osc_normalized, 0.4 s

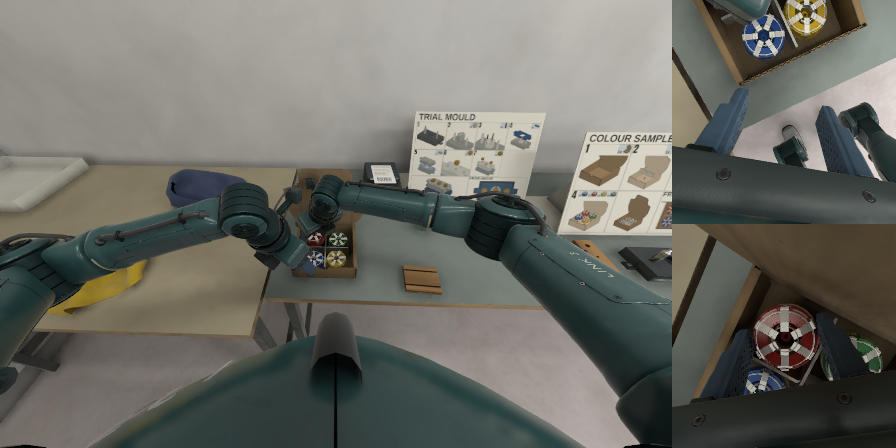R 540 63 55, 30 24 -92, 62 -79 0, 56. L 392 80 130, 26 -21 -94, -63 -78 0, 60. Base. Head 0 46. Camera 110 0 536, 70 0 -72, 0 -100 0

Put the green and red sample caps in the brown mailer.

[0.023, 0.017, -0.010, -0.055, 0.081, 0.078, 0.05, 0.000, 0.000, 0.000, 0.000, 0.000, 0.000, -0.10, 0.000, 0.000, 0.000, 0.000, 0.000]
